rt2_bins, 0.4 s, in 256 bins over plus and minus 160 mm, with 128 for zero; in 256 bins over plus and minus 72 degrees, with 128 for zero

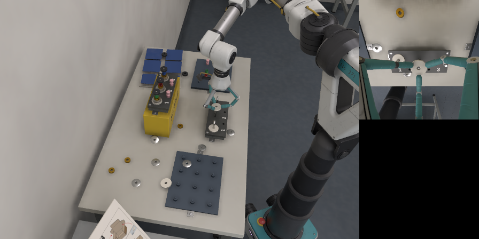R 246 -382 72, 0 0 -100, -87 -50 0, 33, tips 0 -22 167, 20 12 167, -21 11 167. Base. Camera 743 461 1063, -25 -63 -74, -94 35 2

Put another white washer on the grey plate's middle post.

0 128 128 102 128 128 128 213 128 128 128 128 128 128 128 128 128 128 128 128
